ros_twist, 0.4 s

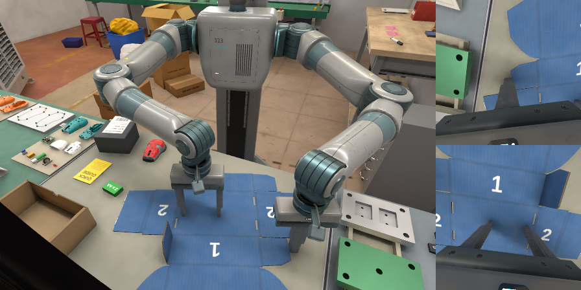R 680 5 15, 0 0 -100, 17 -99 0, 89. L 733 259 12, 0 0 -100, 17 -99 0, 0. Base. Camera 1077 146 595, -76 -17 -63, -21 98 -1

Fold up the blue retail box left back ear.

right_twist: {linear: {x: 0.000, y: 0.000, z: 0.000}, angular: {x: 0.00, y: 0.00, z: 0.00}}
right_gripper: {position: 0.090}
left_twist: {linear: {x: 0.001, y: -0.005, z: 0.043}, angular: {x: -0.01, y: 0.00, z: 0.00}}
left_gripper: {position: 0.000}
cmd_vel: {linear: {x: 0.000, y: 0.000}, angular: {z: 0.000}}
